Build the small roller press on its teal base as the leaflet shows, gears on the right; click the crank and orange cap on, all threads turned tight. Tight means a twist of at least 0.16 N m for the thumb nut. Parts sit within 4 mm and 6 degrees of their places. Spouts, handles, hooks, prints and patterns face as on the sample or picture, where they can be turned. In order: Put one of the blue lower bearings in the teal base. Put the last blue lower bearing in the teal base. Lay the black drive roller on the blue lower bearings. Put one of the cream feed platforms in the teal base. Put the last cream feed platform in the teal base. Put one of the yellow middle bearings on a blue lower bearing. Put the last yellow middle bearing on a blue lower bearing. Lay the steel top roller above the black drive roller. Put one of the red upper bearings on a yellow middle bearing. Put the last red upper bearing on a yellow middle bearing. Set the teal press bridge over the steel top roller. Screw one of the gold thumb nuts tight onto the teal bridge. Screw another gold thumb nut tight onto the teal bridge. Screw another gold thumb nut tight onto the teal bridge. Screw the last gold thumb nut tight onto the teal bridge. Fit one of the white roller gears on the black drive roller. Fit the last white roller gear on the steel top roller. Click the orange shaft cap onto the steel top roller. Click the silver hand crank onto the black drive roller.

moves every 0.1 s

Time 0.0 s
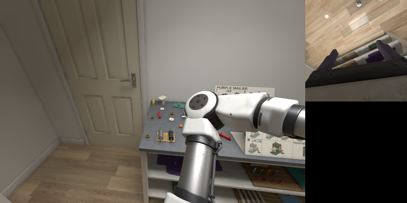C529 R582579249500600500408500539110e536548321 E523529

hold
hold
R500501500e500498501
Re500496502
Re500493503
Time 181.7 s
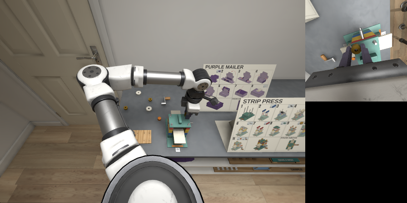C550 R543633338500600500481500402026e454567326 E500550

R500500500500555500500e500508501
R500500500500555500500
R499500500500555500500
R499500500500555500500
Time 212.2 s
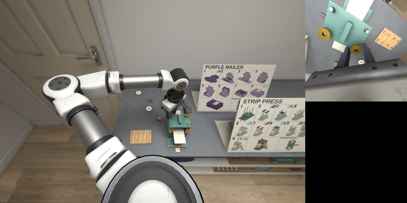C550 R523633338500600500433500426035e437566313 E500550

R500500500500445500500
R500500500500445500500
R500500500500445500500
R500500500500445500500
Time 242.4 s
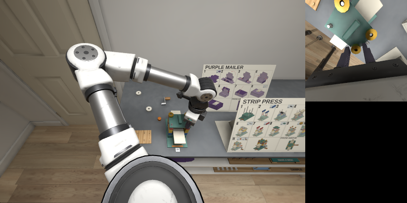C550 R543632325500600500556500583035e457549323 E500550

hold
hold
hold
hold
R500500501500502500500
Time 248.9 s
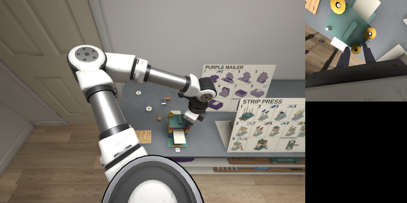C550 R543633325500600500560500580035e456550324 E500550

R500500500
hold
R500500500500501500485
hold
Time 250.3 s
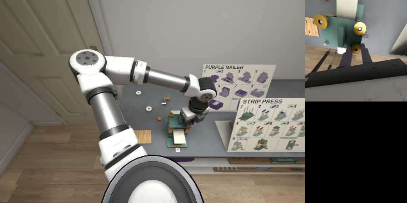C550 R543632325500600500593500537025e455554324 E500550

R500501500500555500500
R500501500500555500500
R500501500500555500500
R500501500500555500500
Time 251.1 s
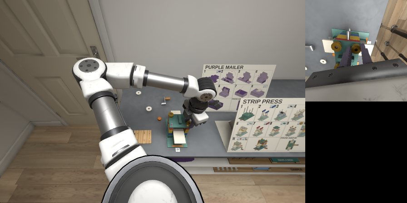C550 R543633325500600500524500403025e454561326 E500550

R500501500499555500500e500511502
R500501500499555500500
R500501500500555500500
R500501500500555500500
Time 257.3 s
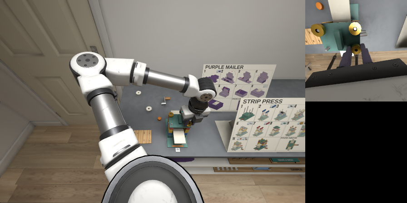C550 R543633325500600500600500508025e455556325 E500550

R500500500500555500500
R500500500500555500500
R500500500500555500500
R500500500500555500500
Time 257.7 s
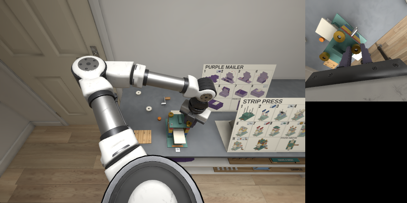C550 R543633325500600500575500434025e454559325 E500550

R500500500500555500500
R500500500500555500500
R500500500500555500500
R500500500500555500500
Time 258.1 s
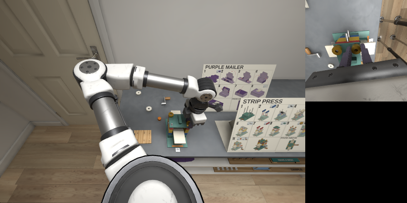C550 R543633325500600500504500400025e454562326 E500550

R500500500500555500500
R500500500500555500500
R500500500500555500500
R500500500500555500500
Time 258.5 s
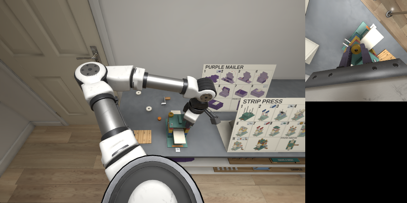C550 R543633325500600500431500428025e454564326 E500550

R500500501500556500500
R500500501500556500500
R500500501500555500500
R500500501500555500500
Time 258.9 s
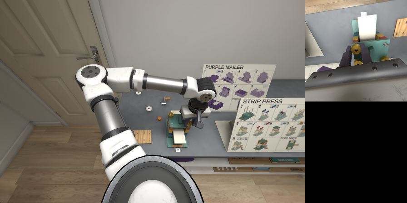C550 R543633325500600500400500500025e453566326 E500550

R500500501500555500500
R500500501500555500500
R500500501500555500500
R500500501500553500510
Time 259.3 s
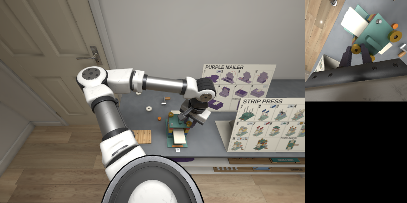C550 R543633325500600500431500572025e453568326 E500550

R500500501500537500500
R501500500500516500500
hold
R500501500500499500500
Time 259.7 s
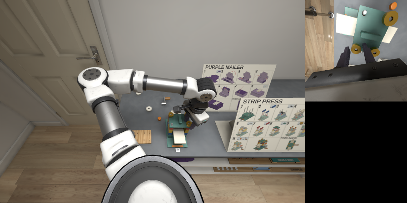C550 R543633325500600500458500591035e453569326 E500550

R500500500500482500500e499501500
R500500500500460500500
R500500500500448500500
R500500500500445500500
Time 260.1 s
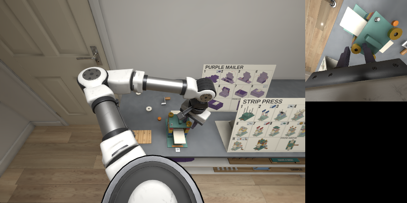C550 R543633325500600500421500562035e453568326 E500550

R500500500500445500500e501499500
R500500500500445500500
R500500500500445500500
R500500500500445500500
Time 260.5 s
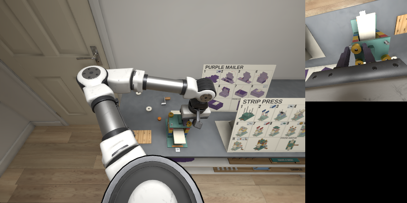C550 R543633325500600500401500486035e454567326 E500550

R500500500500445500500
R500500500500445500500
R500500500500445500500
R500500500500445499500
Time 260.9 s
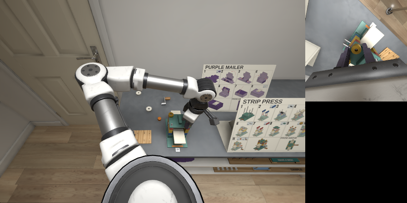C550 R543633325500600500441500419035e454564326 E500550

R500500500500445499500
R500500500500445500500e500498500
R500500500500445500500
R500500500500445500500
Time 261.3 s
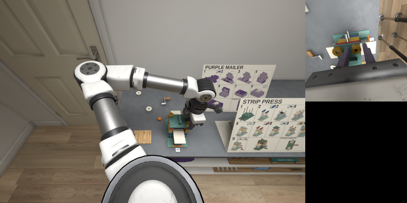C550 R543633325500600500518500402035e454563326 E500550

R500500500500445500500
R500500500500445500500
R500500500500445500500
R500500500500444500500
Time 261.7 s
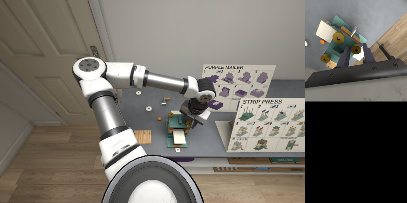C550 R543634325500600501583500445035e454559325 E500550

R500500500500444500500
R500500500500445500500
R500500500500445500500e501495499
R500500500500445500500
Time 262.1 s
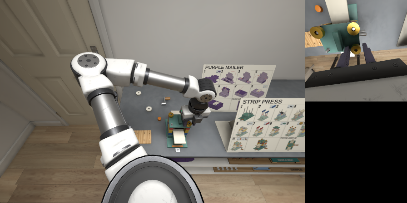C550 R543633325500600500598500522035e455556325 E500550

R500500500500445500500
R500499500500447500500
R500499500500463500500
R500500500500484500500
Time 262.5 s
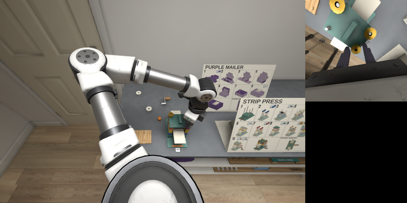C550 R543633325500600500560500580035e456552324 E500550

hold
hold
R500500500500500500485
hold
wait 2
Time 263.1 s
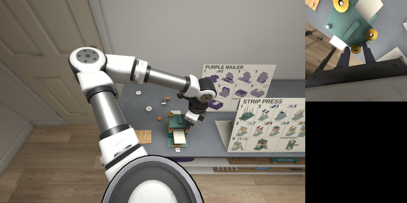C550 R543633325500600500557500582035e456552324 E500550

hold
hold
R500500501500502500500
R500500501500519500494
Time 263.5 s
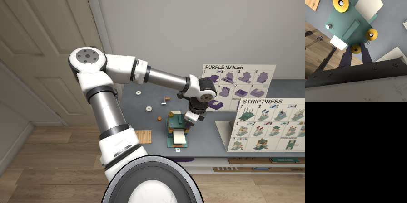C550 R543633325500600500558500581025e456552324 E500550

R500500501500540500500
R500500501500552500500
R500500501500555500500
R500500501500555500500
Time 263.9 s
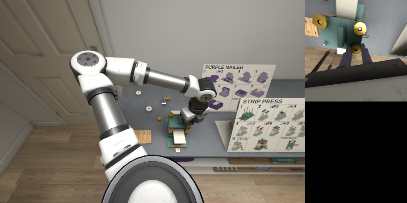C550 R543633325500600500596500528025e455555325 E500550

R500500500500555500500e497512502
R500500500500556500500
R500500500500556500500
R500500500500555500500
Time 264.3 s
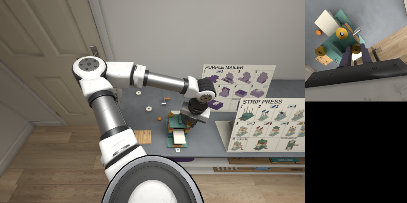C550 R543634325500600500586500450025e454559325 E500550

R500500500499555500500
R500500500499555500500
R500500500500555500500
R500500500500556500500
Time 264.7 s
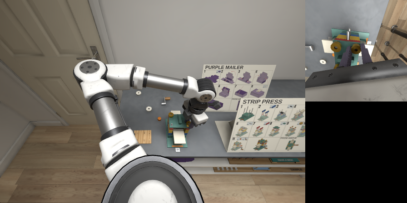C550 R543634325500600500524500403025e454562326 E500550

R500500500500556500500
R500500500499555500500
R500500500499555500500
R500500500500555500500e500509501
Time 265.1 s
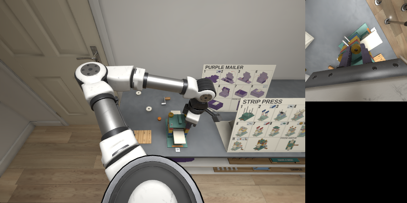C550 R543634325500600500446500416025e454564326 E500550

R500500500500555500500
R500500500499555500500
R500500500500556500500
R500500500500556500500
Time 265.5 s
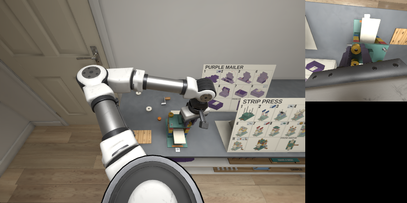C550 R543633325500600500402500481025e454567326 E500550

R500500500500555500500
R500500500500555500500
R500500500500555500500
R500500500500486500500
